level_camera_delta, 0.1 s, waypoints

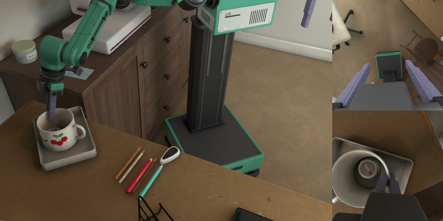R -363 706 775, -22 96 -17, -57 1 82, 7. L 401 388 802, 0 100 0, -94 0 -34, 80. Camera 774, 0 66 75, 100 0 0

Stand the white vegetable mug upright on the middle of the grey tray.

R500501500501499500527 L500500499500500500500
